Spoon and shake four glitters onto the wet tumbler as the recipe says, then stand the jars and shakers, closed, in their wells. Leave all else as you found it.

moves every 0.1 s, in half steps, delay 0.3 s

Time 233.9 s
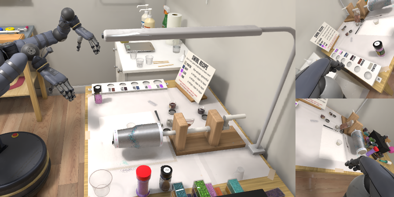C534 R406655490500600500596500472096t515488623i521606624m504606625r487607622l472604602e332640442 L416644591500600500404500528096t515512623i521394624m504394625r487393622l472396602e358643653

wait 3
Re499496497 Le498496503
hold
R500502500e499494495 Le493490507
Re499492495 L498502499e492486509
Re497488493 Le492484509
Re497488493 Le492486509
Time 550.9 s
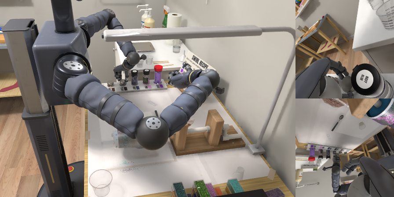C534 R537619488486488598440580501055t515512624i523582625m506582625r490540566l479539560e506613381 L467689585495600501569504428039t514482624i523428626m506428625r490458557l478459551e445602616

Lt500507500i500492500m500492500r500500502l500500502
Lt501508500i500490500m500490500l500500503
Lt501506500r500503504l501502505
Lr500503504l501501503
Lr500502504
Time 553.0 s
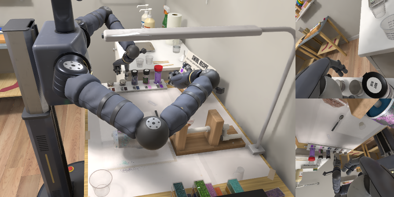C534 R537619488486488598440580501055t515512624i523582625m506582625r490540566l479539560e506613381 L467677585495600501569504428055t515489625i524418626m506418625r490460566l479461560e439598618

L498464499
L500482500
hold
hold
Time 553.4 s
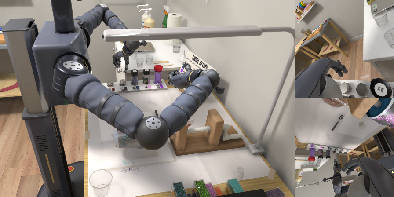C534 R537619487486488598440580501055t515512624i523582625m506582625r490540566l479539560e506613381 L467666585495600501569504428055t515489625i524418626m506418625r490460566l479461560e436595619

hold
hold
hold
hold
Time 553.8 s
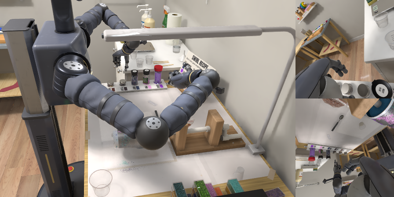C534 R537619488486488598440580501055t515512624i523582625m506582625r490540566l479539560e506613381 L467665585495600501569504428055t515489625i524418626m506418625r490460566l479461560e435595619

hold
hold
hold
hold
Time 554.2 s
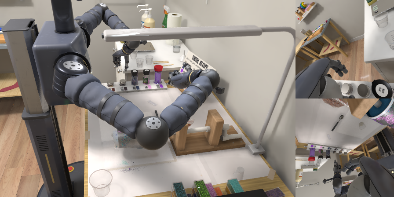C534 R537619488486488598440580501055t515512624i523582625m506582625r490540566l479539560e506613380 L467665585495600501569504428055t515489625i524418626m506418625r490460566l479461560e436595619

hold
hold
hold
hold
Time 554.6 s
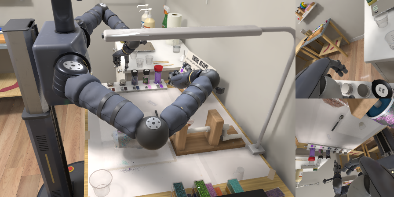C534 R537619488486488598440580501055t515512624i523582625m506582625r490540566l479539560e506613380 L467665585495600501569504428055t515489625i524418626m506418625r490460566l479461560e436595619

done
